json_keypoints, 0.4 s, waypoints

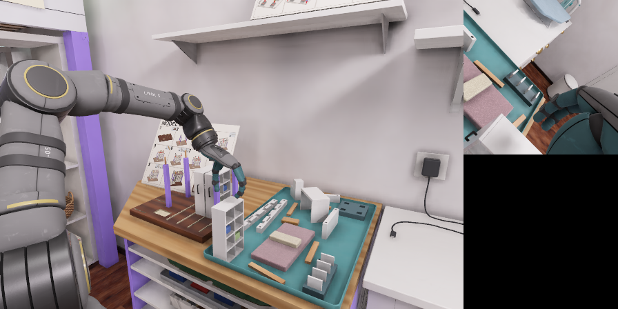R 475 11 182, 0 0 -100, -1 -100 0, 51, tips 13 7 105, 20 71 105, 5 71 105. Base. Camera -45 -349 438, 80 54 -26, 55 -83 -2
{"arm": {"points": [474.7, 11.4, 301.6, 475.6, 46.5, 181.5, 474.6, -24.4, 181.7], "thumb": [12.6, 7.4, 104.6], "index": [20.0, 70.7, 105.4], "middle": [5.4, 71.0, 105.2]}, "base": [0.0, 0.0, 0.000]}

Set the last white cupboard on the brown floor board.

{"arm": {"points": [475.0, 11.6, 263.2, 475.9, 46.5, 143.0, 474.7, -24.4, 143.4], "thumb": [12.8, 7.9, 104.6], "index": [20.0, 70.9, 105.4], "middle": [5.4, 71.1, 105.2]}, "base": [-0.2, 0.0, 0.000]}
